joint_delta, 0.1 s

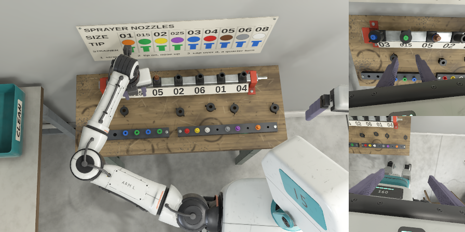R joints 152 22 -95 80 -34 116 -112, 300 -100 494, 0 0 -100, 0 -100 0, 128. L joints 101 73 -99 92 93 -92 35, 446 455 117, 0 0 -100, 27 -96 0, 50. Torso joints 386. Base. Camera 46 279 1399, 25 2 -97, 6 -100 -1

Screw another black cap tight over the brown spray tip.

L474546493510485530480500 B500500500
